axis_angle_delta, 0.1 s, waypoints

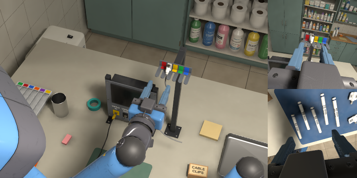R 500 -396 982, 0 0 -100, 0 -100 0, 94. L 558 -84 1324, 99 13 0, 13 -99 0, 42. Base. Camera -121 -364 2161, 58 31 -75, 47 -89 0

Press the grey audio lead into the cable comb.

right position: 0.0 0.0 0.0
left position: -1.1 -0.2 0.0; rotation: 0.12 0.95 0.30 0.5
base: 0.0 0.0 0.0
